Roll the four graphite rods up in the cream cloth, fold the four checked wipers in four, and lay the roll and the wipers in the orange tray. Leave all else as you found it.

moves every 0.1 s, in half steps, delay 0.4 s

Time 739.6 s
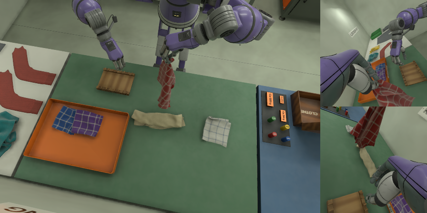C568 R448687383500600500555500417026t515526624i521568625m504567625r487568622e399656466 L506636355476597499597524505000t515458623i521445625m504447624r487451622e595631389

L491504506
L481506513501502498500
R497500500 L472512522500504497500
L467514526500506497500
R497500500500498500500 L464522531501508496500
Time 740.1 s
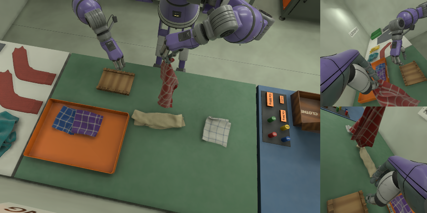C568 R448687383500600500555500417026t515526624i521568625m504567625r487568622e399656466 L506636355476597499597524505000t515458623i521445625m504447624r487451622e595631389

R499500502 L465524532501508496500
R499500502500498500500 L469528530501508496500
R499500502500498500500 L479528527501508496500
L490530522499508494500
R500500500500496500500 L500530517499506494500e509508501
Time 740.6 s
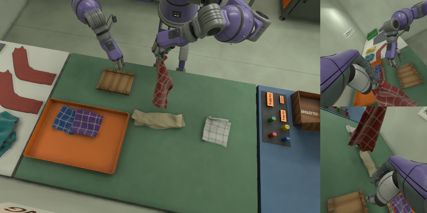C568 R448687383500600500556500417026t515526624i521568625m504567625r487568622e399656466 L498641362480598500598520500000t515458623i521445625m504447624r487451622e590631388

R501502498 L514534512499506494500e518510503
R503502500500496500500 L527536507501506496500e522512503
R506504499500494500500 L538536502501506496500
R506504499501494498500 L543538501500506493500
R507500497500494500500 L546534500499506494500
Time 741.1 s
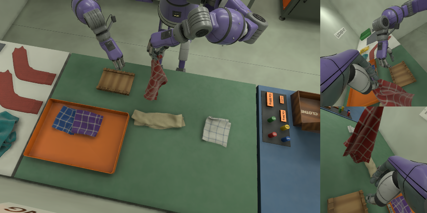C568 R448687383500600500558500419026t515526624i521568625m504567625r487568622e399656466 L497650368485599501599515493000t515458623i521445625m504447624r487451622e590634387

R506504499500494500500 L547538499499504494500
R507506500500494500500 L546538498501504496500
R508506499500494500500 L540534499501504496500
R511506498500494500500 L539534500
R513506499500494500500 L540534499501502496500
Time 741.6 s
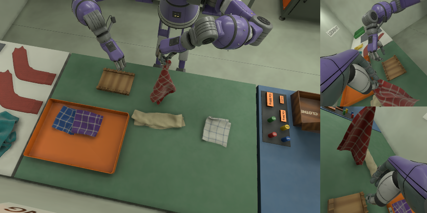C568 R449688383500600500563500422026t515526624i521568625m504567625r487568622e399657464 L508659368489599501599511488000t515458623i521445625m504447624r487451622e599639389

R517506500500494500500 L543534498501502496500e533512516
R519506501 L541532497
R519506501500496500500 L541530497500502497500
R517508500500494500500 L538530498
R513504499 L524518497500500497500
